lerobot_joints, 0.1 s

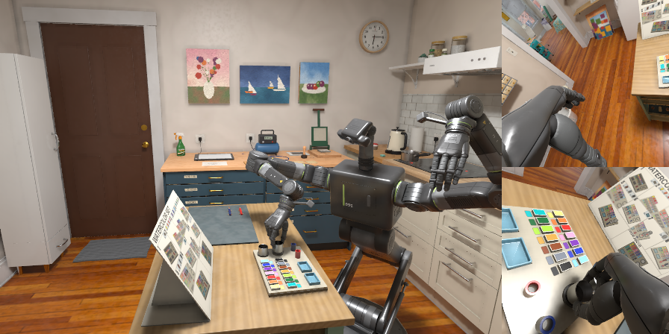R joints 122 46 -111 124 62 -73 88, 496 -154 58, 0 0 -100, 100 -6 0, 20, tips 15 22 124, 15 69 125, 7 45 63, -10 42 56, -22 42 51. L joints 139 60 -65 95 93 -115 35, 414 343 398, 0 0 -100, -100 0 0, 96, tips 15 12 123, 21 -106 124, 4 -106 125, -13 -107 122, -28 -104 102. Torso joints 164. Base. Camera 1378 493 632, -72 -65 -23, -67 74 0
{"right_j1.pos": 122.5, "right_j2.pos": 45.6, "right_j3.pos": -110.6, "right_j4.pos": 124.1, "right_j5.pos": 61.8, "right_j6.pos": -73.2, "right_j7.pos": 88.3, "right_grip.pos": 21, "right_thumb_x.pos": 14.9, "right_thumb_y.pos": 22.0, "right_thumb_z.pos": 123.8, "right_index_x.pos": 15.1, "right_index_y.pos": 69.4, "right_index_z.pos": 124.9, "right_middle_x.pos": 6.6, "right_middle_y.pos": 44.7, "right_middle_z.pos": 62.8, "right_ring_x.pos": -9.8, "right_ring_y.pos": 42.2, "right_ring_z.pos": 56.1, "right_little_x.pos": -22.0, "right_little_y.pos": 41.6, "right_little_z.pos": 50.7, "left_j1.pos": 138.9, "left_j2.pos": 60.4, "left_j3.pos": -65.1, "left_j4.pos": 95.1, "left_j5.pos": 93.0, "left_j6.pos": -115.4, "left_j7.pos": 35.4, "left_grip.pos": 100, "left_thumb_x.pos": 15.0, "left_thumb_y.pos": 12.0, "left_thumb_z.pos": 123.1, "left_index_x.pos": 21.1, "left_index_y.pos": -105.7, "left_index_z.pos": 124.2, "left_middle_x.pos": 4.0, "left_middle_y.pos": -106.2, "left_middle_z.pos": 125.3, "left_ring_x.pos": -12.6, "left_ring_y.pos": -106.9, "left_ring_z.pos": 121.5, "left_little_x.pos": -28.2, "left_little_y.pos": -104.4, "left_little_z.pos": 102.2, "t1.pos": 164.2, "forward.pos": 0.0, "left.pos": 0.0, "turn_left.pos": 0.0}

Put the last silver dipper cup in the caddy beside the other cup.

{"right_j1.pos": 121.7, "right_j2.pos": 46.6, "right_j3.pos": -110.7, "right_j4.pos": 124.6, "right_j5.pos": 60.5, "right_j6.pos": -72.0, "right_j7.pos": 88.4, "right_grip.pos": 5, "right_thumb_x.pos": 16.0, "right_thumb_y.pos": 35.5, "right_thumb_z.pos": 120.9, "right_index_x.pos": 17.2, "right_index_y.pos": 56.9, "right_index_z.pos": 122.2, "right_middle_x.pos": 6.6, "right_middle_y.pos": 44.7, "right_middle_z.pos": 62.7, "right_ring_x.pos": -9.9, "right_ring_y.pos": 42.4, "right_ring_z.pos": 55.9, "right_little_x.pos": -21.7, "right_little_y.pos": 41.6, "right_little_z.pos": 50.7, "left_j1.pos": 138.9, "left_j2.pos": 60.4, "left_j3.pos": -65.1, "left_j4.pos": 95.1, "left_j5.pos": 93.0, "left_j6.pos": -115.4, "left_j7.pos": 35.4, "left_grip.pos": 100, "left_thumb_x.pos": 15.0, "left_thumb_y.pos": 12.0, "left_thumb_z.pos": 123.1, "left_index_x.pos": 21.1, "left_index_y.pos": -105.7, "left_index_z.pos": 124.2, "left_middle_x.pos": 4.0, "left_middle_y.pos": -106.2, "left_middle_z.pos": 125.3, "left_ring_x.pos": -12.6, "left_ring_y.pos": -106.9, "left_ring_z.pos": 121.5, "left_little_x.pos": -28.2, "left_little_y.pos": -104.4, "left_little_z.pos": 102.2, "t1.pos": 164.2, "forward.pos": 0.0, "left.pos": -0.1, "turn_left.pos": 0.0}
